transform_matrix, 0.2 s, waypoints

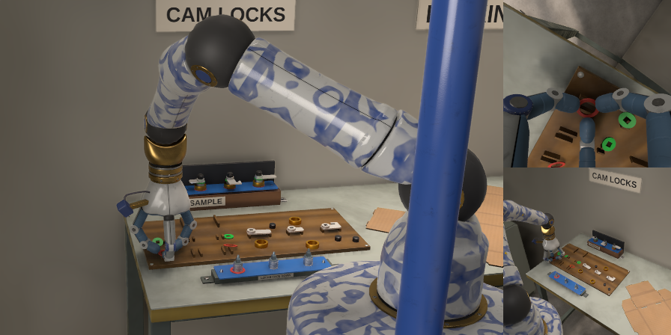R 557 142 6, 1 0 -100, 94 -34 1, 22, tips 0 -18 133, 16 10 133, -17 10 132. Base. Camera -553 733 621, 77 -54 -33, -56 -83 3
matrix: 0.336 0.942 0.006 0.557 0.942 -0.336 -0.001 0.142 0.001 0.006 -1.000 0.006; gripper: 0.022; thumb: 0.000 -0.018 0.133; index: 0.016 0.010 0.133; middle: -0.017 0.010 0.132
base: 0.000 0.000 0.000

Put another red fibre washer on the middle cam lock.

gripper: 0.006; thumb: 0.000 -0.016 0.133; index: 0.013 0.007 0.133; middle: -0.014 0.008 0.132
